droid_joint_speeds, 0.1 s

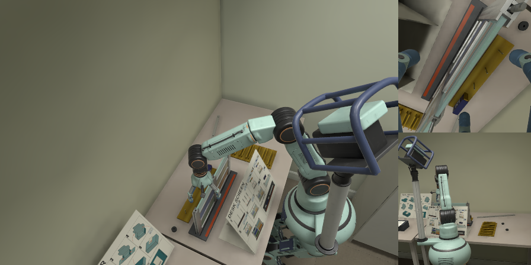R joints -19 13 95 -2 65 29, 432 150 243, -5 1 -100, 98 -17 -5, 124, tips 0 -70 147, 61 35 147, -60 35 147. Torso joints 224. Base. Camera 213 721 1266, 24 -65 -72, -96 -27 -8

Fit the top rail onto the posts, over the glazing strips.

[0.31, -0.07, -0.24, 0.04, 0.30, -0.33, 0.24, 0.000, 0.014, 0.002, -0.031, -0.018, 0.004, 0.036, -0.023, 0.003, 0.000, 0.000, 0.000, 0.00]
